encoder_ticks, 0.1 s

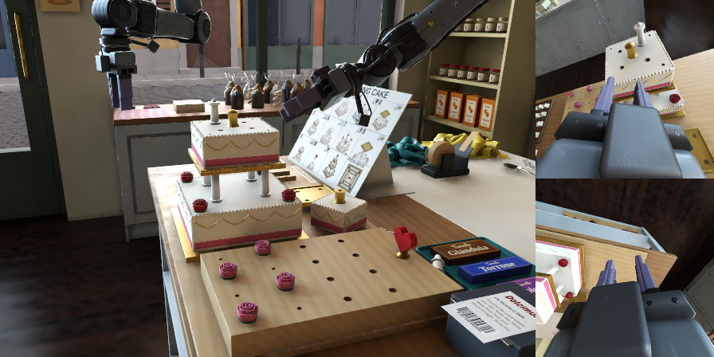R joints -31 3 2 131 19 -100 13, 250 -290 1007, 0 0 -100, -53 -85 0, 37. L joints -8 63 -54 117 6 5 0, 316 142 1022, 52 -75 -41, -83 -34 -44, 37. Torso joints 647. Base. Camera 1190 357 1182, -91 -27 -32, -29 96 0
1697,2083,2069,3535,2265,905,2197,37,1952,2769,1431,3375,2115,2108,2052,37,647,0,0,2048

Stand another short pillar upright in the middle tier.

1697,2083,2069,3535,2265,905,2198,37,1991,2810,1426,3352,2042,2139,2015,37,647,0,0,2048
